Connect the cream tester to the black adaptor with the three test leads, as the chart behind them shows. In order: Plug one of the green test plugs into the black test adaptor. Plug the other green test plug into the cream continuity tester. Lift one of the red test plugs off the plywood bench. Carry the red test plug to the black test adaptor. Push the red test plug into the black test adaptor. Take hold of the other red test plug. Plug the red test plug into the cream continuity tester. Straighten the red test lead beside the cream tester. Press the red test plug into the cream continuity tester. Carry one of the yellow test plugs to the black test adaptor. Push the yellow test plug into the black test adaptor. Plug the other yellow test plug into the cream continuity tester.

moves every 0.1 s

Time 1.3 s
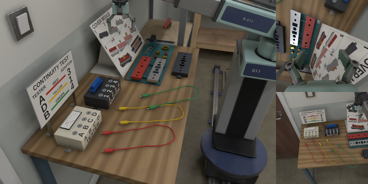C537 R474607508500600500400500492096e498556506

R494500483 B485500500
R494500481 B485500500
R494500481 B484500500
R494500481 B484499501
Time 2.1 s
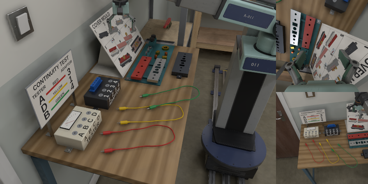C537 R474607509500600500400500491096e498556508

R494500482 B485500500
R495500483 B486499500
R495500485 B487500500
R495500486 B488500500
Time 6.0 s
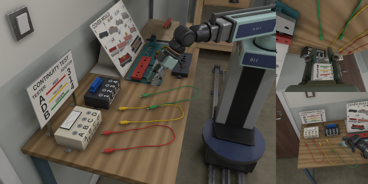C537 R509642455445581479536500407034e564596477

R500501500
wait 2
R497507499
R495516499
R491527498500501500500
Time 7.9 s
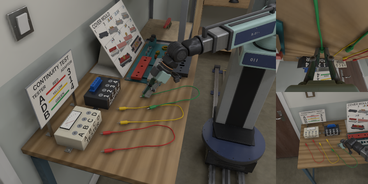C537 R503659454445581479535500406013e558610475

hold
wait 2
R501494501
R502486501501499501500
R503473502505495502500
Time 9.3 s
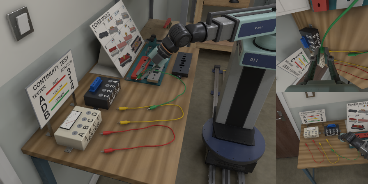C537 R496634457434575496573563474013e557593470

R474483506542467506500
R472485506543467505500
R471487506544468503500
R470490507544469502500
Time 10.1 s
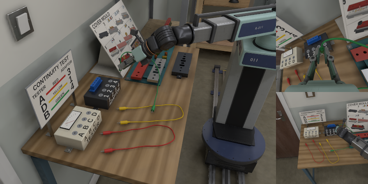C537 R476628461424563517544529585013e543592463

R466508507541476496500
R469518507528484497500
R474526506515492498500
R484526504
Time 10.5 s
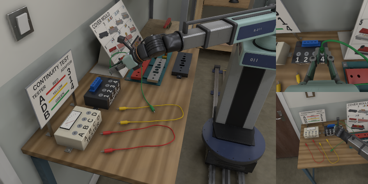C537 R465634464423559523528499596013e533599461

R492521502
R498512501
hold
hold
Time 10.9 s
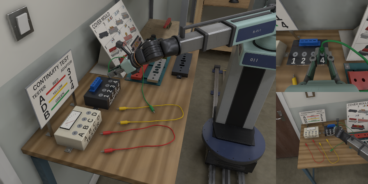C537 R464638464423559523527498596013e531604461

R500500500
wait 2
R500503501
R500506501
R500508501
R500508501
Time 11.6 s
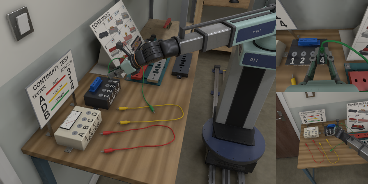C537 R464640464423559523528499596013e531605461

R500509500
R500509500
hold
R500504500
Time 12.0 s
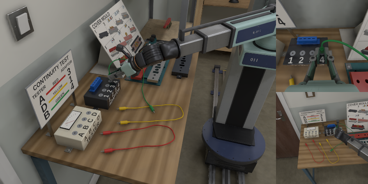C537 R464642464422559523527499596013e531607461

hold
hold
hold
R500506500
R500511500
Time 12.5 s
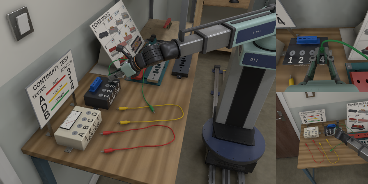C537 R464643464422559523527499596013e531608461

R500514500
R500515500
hold
hold
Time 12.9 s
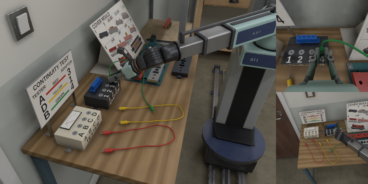C537 R464645464421557523527499596013e532610461

R500507501
R500503501
R500500501
R500499500
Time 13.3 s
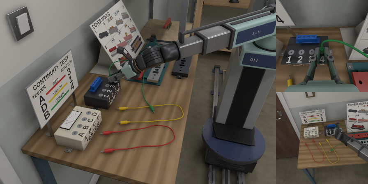C537 R464645464422558523527499596013e532609461

hold
R500498500
hold
hold
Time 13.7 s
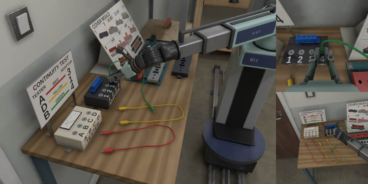C537 R464644464423559523528499596013e531609461

R500499501500500500510
R500499501500500501509
hold
R500499500
hold
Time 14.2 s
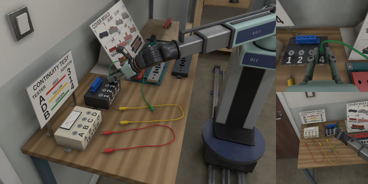C537 R464644464422559523528499596022e531609461

hold
R503498499
R508495498
R517488495
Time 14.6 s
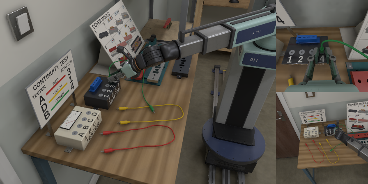C537 R465643464422559523528499596022e532608461

R528479491
R538472487494500497512
R545470483484501492500
R544473483472504486500
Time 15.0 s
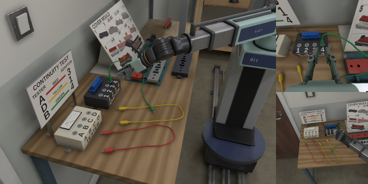C537 R477635460425563519528504596022e542599460

R539480483463507480500
R533486484458509474500
R529491484457511470500
R526495482459512467500
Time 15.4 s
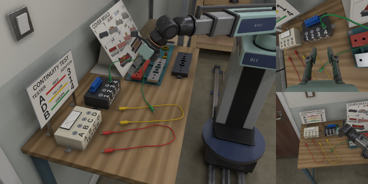C537 R490629455446584492544536582034e543584469

R524499482462513463500
R522503482465514460500
R520508482468515457500
R517513481472514455500
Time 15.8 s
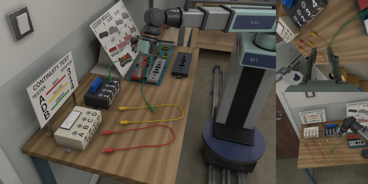C537 R498630449483590460574538556034e532582479

R515518481476513454500
R513523481482510459500
R511528481488507468500
R509528483493504479500
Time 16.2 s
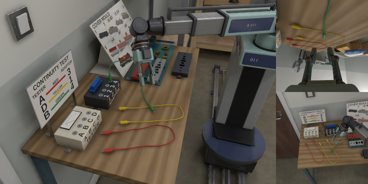C537 R503637442519578440592508539034e517594482

R506523487
R504514492
R502507496
hold
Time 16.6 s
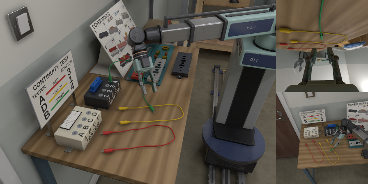C537 R505643438525574437593500537034e515601480

hold
hold
R500507498
R501514496
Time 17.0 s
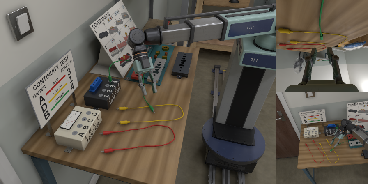C537 R505645438525574438593500537034e516601480

R503524492
R504531489500501500500
R504531489
R503527490
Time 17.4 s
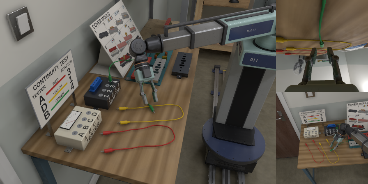C537 R507655435524574437593500536034e517609477

R503518493
R502512495
R501506498
hold
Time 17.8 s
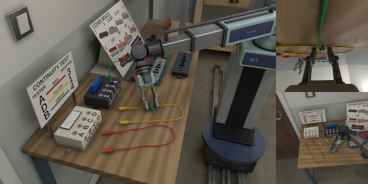C537 R507659433524574437593500536034e517614476

hold
R500500500500500500466
hold
hold
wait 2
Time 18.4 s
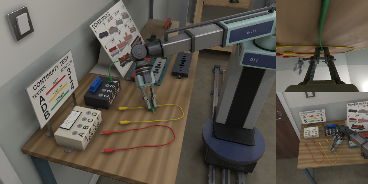C537 R507659433524574437593500536013e517614476

hold
hold
hold
R499494501
R498486502500500501500
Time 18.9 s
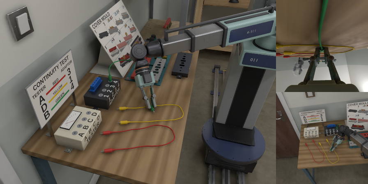C537 R507658433524574437593500536013e517614476

R495472503502499505500
R491461501504497511500
R484457494509494523500
R478459487514490533500
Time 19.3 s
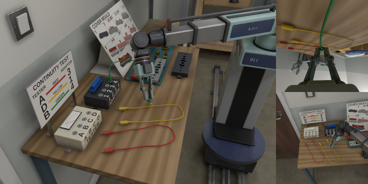C537 R503645433513581443590514541013e519601474

R471463479519488538500
R465468474522487538500
R460472469523487536500
R456477466525486534500
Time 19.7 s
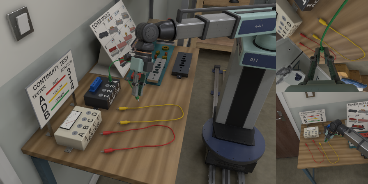C537 R491634423481592465570538561013e524585456

R453480464527486531500
R451484463528487529500
R450488462530488527500
R450491463531488525500
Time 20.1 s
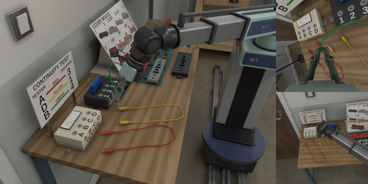C537 R474628410452588491545533583013e523581432

R449495464534489523500
R448499466535490520500
R446504467531492517500
R445510470525495512500
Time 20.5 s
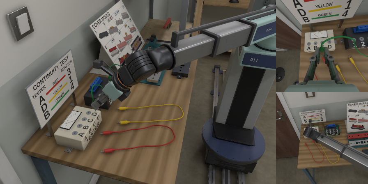C537 R456628398433572516529507595013e516587407

R452519477515497507500
R463525486
R478525494
R489519498
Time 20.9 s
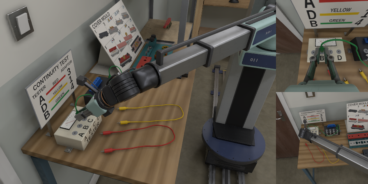C537 R444636393429567521528499596013e505597396

R497511500
hold
R500502500
hold
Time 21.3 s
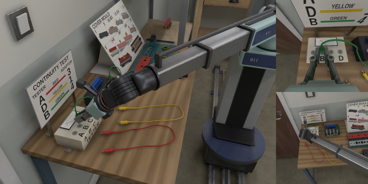C537 R444638393429568521528499596013e504599396

hold
hold
hold
R500502501
R501505501
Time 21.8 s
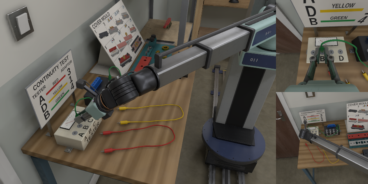C537 R444638393429568521528499596013e504599396

R501508501
R500509500
R500509500
R500509500
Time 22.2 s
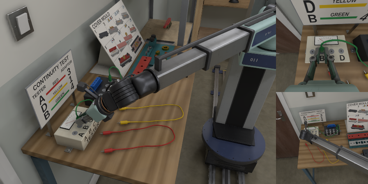C537 R444641393429568521528499596013e504602396

hold
hold
hold
R500509500
R500514500
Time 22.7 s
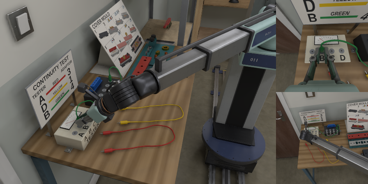C537 R444642393429567521527499596013e504603396

R500518500
R500519501
hold
hold
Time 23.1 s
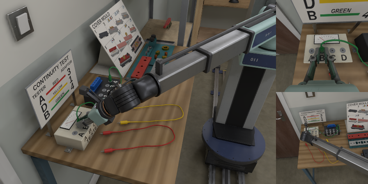C537 R444644393427566521527500596013e504606396

hold
hold
R500508501
R499503501
R500500501
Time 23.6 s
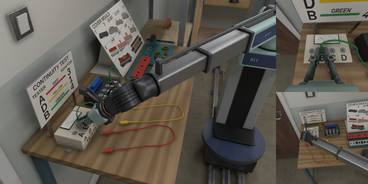C537 R444644393428566521527499596013e505606396

R500498501
hold
hold
R500498501501500500510
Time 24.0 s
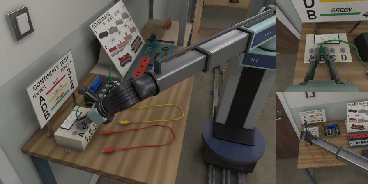C537 R444644393429568521527499596013e504605397

R500498500501500500509
hold
hold
R501500500
R504497499
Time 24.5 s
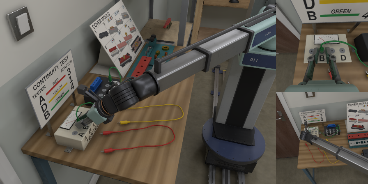C537 R444644393429568521527499596022e504604396

R510491497
R519482494
R529474492498501501512
R537469491490507503500
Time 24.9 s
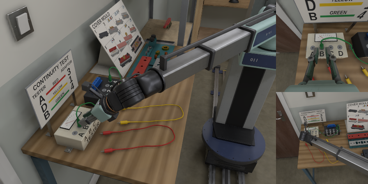C537 R449638392429567521528499596022e509600395

R540468492481514505500
R534474495471522507500
R527481498465527507500
R522488500461530507500
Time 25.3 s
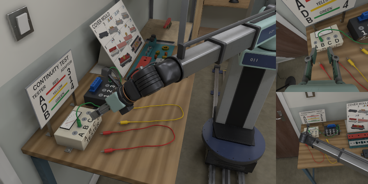C537 R462629390429568517547529583034e521591397

R519491501459531507500
R518493502458531507500
R516495504458531506500
R515498505459532504500
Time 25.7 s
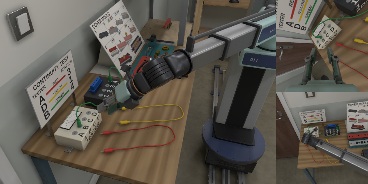C537 R468626390428569509567565537034e528588402

R514500506459532503500
R513503507458532502500
R511505508458532501500
R509508508458532500500
